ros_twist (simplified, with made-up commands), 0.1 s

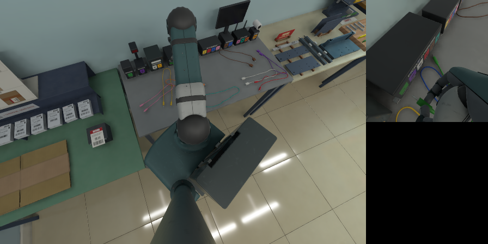R 578 -378 99, 57 31 -76, -29 -79 -54, 0, tips 18 35 106, 19 55 108, 6 45 63. Base. Head -46 69. Camera -21 133 903, 25 -26 -93, -72 -69 0

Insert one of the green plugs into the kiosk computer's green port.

twist: {linear: {x: -0.041, y: 0.011, z: -0.033}, angular: {x: -0.01, y: 0.05, z: 0.07}}
gripper: {position: 0.000}
thumb: {thumb_x: 0.000, thumb_y: 0.000, thumb_z: 0.000}
index: {index_x: 0.000, index_y: 0.000, index_z: 0.000}
middle: {middle_x: 0.000, middle_y: 0.000, middle_z: 0.000}
cmd_vel: {linear: {x: 0.000, y: 0.000}, angular: {z: 0.00}}
head: {pan: 0.00, tilt: 0.00}
